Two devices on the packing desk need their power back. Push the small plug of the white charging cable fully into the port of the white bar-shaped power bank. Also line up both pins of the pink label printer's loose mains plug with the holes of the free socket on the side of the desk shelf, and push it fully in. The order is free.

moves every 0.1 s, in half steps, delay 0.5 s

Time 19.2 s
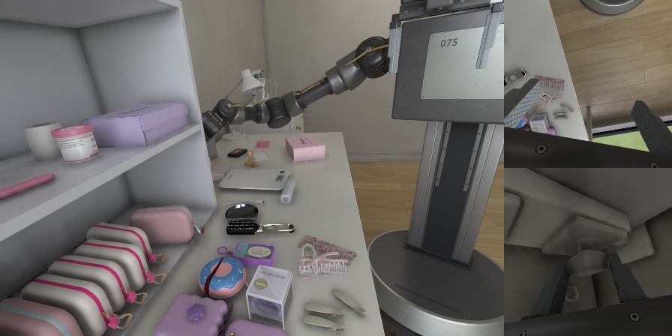C522 R419568429428550451436425518048e520545499 L573509359500600500575500433110e644425361

R497500488500498500500
R495500481
R494500477498496499500
R494500475
R493500473
R492500469498496500500
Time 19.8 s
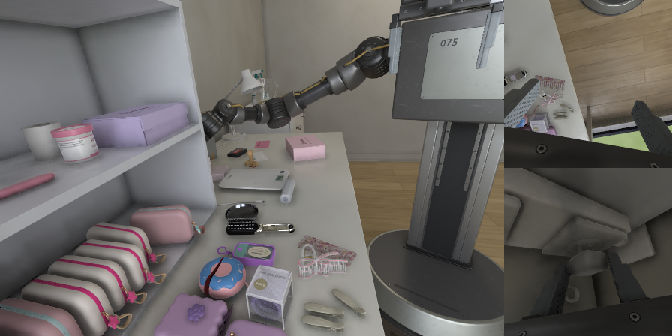C522 R419568429428550451436425518048e519545498 L573509359500600500575500433110e644425361

R493500471
R495500472
hold
R495500472496494501500
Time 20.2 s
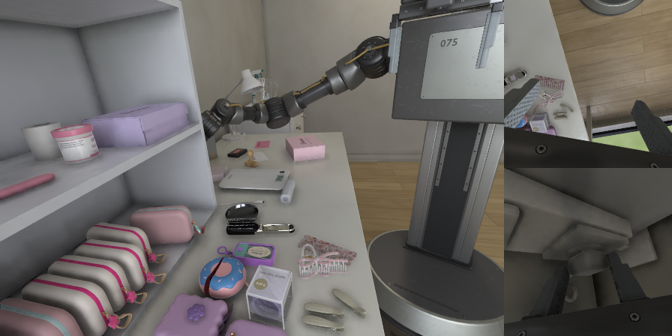C522 R418568427429551451435426517048e518545496 L574509360500600500574500433110e644425361

hold
hold
hold
R494498468493494504500
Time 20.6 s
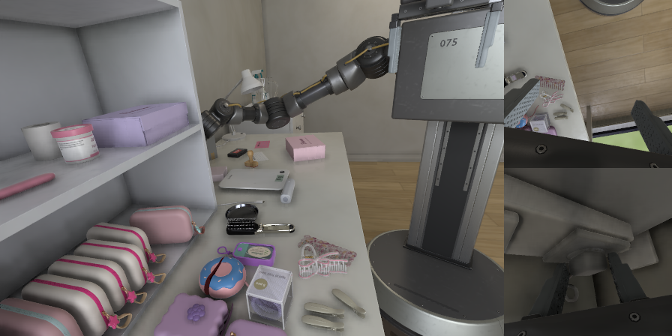C522 R418568426429551451435426517048e518545495 L574509360500600500575500433110e644425361

R491498465491492504500
hold
hold
hold
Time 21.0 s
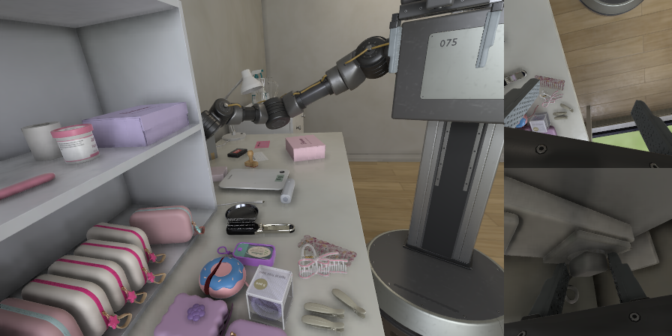C522 R418568426430552451434426517048e518545494 L574509360500600500575500433110e644425361

R495498479497496503500
R497498486499498502500
R498498492
R500498498500500500500
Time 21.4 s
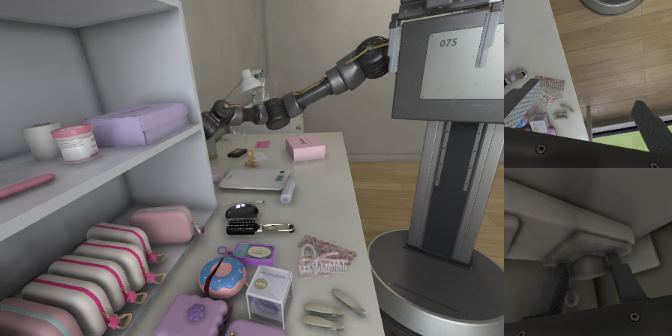C522 R418568425430550449435426518048e518545494 L574509360500600500575500433110e644425361

R501498504
R501498506
R501498506
R502498508
hold
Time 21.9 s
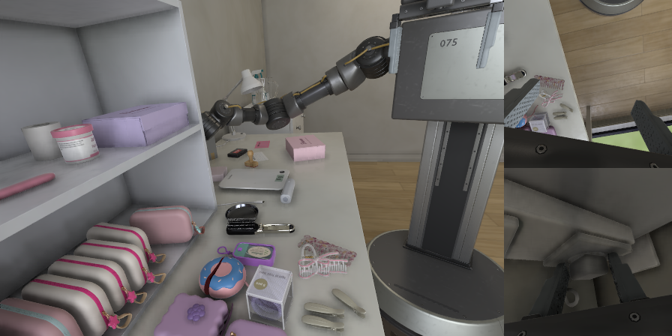C522 R418568425430550449435426518048e518545495 L574509359500600500575500434110e644425361

hold
R502498510
R502498510500502500516
R502498510
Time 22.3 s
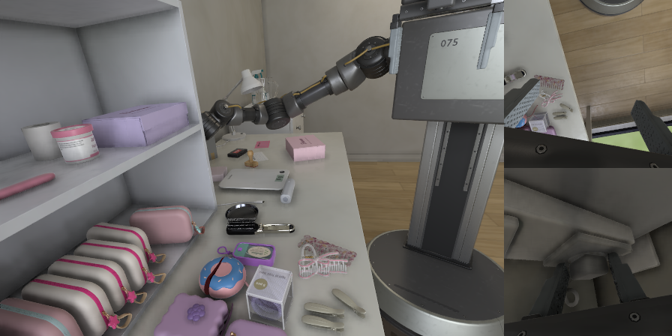C522 R418568425430550449435426518048e518545495 L573509359500600500575500433110e644425361

hold
hold
R501502494 L503500497
R500502492
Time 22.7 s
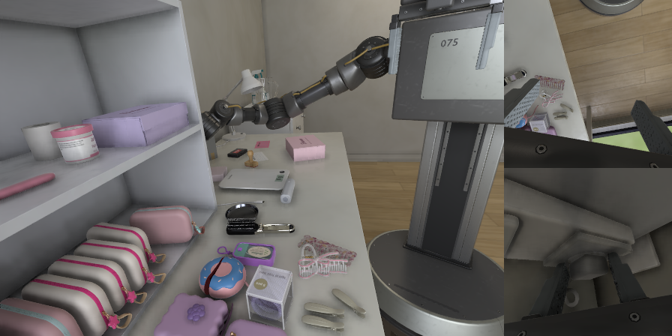C522 R418568425430550449435426518048e518545495 L573509359500600500574500433110e644425361

R500500492
hold
hold
hold
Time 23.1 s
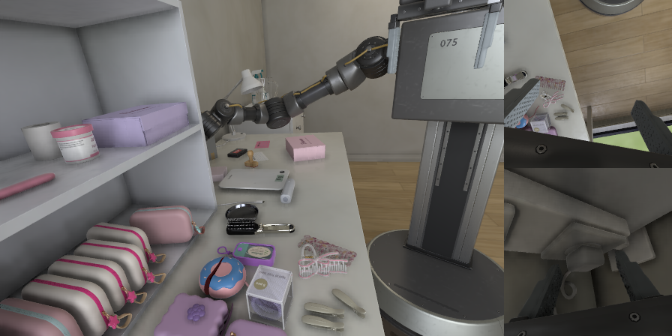C522 R418568427429550450435426519064e519545497 L573509360500600500574500433110e644425361

hold
hold
hold
R501498506
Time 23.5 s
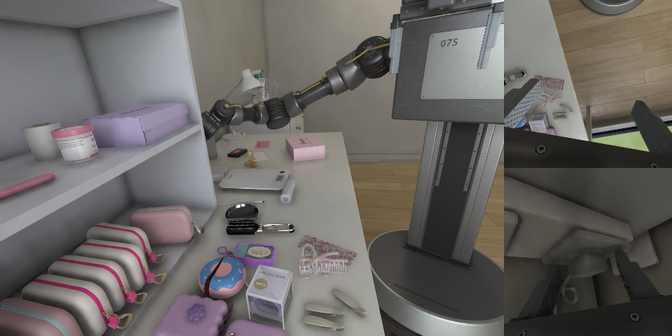C522 R418568426430550449435426518064e518545496 L574509359500600500575500434110e644425361

hold
hold
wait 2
R511492512 L491512506507492502494
R524482521 L481526515513482503487
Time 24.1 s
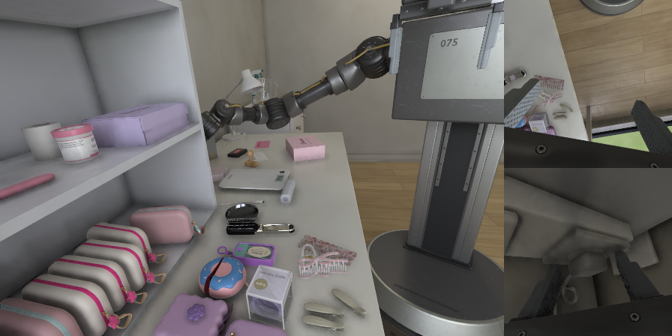C522 R418568427429550449435426518064e519545496 L573509359500600500575500433110e644425361

R537472532 L474538521519474503500
R545468534500498500497 L473540523520472505483
R550472529506492499497 L473540523520472505500
R552478518512484497500 L473540523520472505492
R554486510517480494500 L471540524522472505500
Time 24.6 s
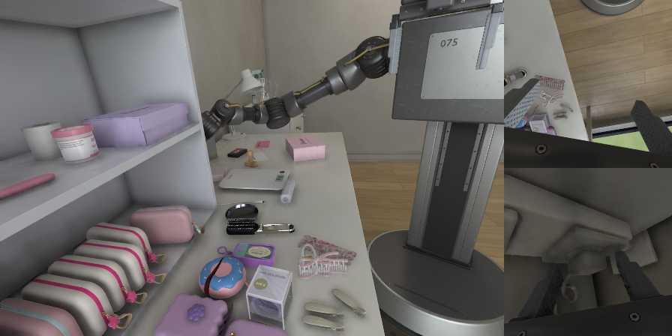C522 R419567428429550450435426519064e520544500 L572511360499600503577502436110e642427357

R554490503521478493500 L471542524522472507493
R556492501523476492500 L470540522522472507500
R558492500523474492492 L470540522520472507493
R560492500523474492500 L469540524522472505500
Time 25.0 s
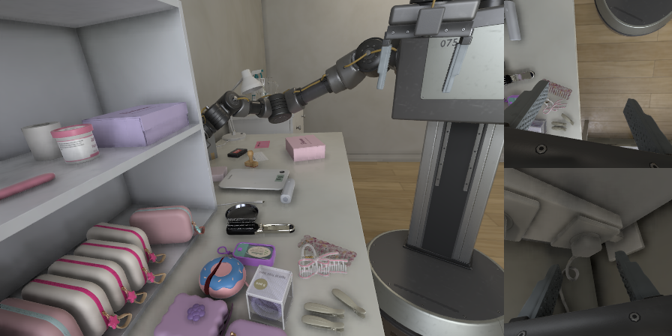C522 R428562434431551449434426515064e523539510 L567518365495599515587512453084e638434347

R557494498521476493497 L469538524522472505493
R557496496521476493500 L468538522522472505500
R555496497523476492497 L470540522520472507493
R554500493523476492500 L470540522520472507500
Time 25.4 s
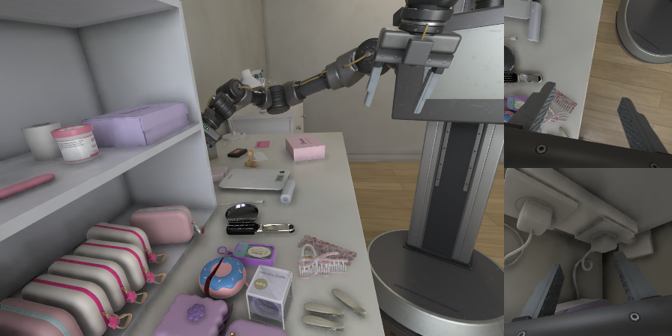C522 R439560435442561447431428494054e522531515 L561527369486595528594521473069e635443337

R551502492521476493500 L470538520520472505493
R551506488521476493500e483480480 L468538520522472505500
R548508486521474493495e482482476 L468540520522472505493
R547512480521476493500e480490468 L470538520520472507500
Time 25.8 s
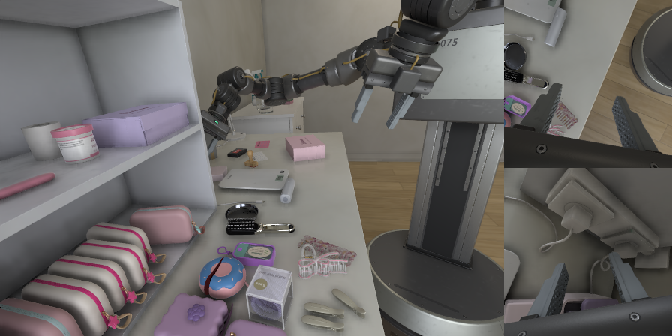C522 R451559434453571448430434472047e520524516 L554535374477590538596527495055e631454329

R548516476523476492500e475488459 L470538520520472507493
R547520472523476492500e476480461 L470540520520472505500
R544522469521476493495e476468463 L468538520522472505492
R543528465521476493500e475464457 L468538520522472505500
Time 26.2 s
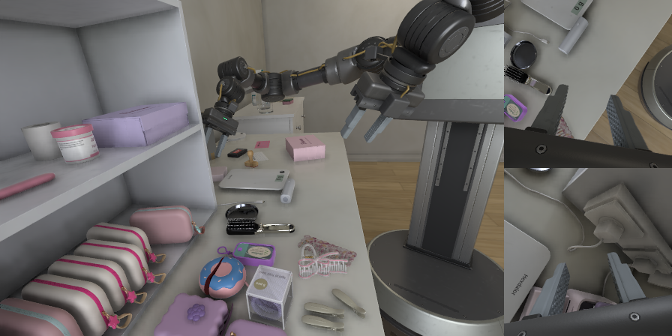C522 R461560433465581453434443451042e517520512 L548543378465583545594530518041e629465323

R539530464521476493500e476466452 L469538518520472505493
R538530462523476492500e473464441 L469538518520472505500
R539532464523476492495e477470440 L469538518520472507493
R538532462523476494500e477472431 L470540520522472507500
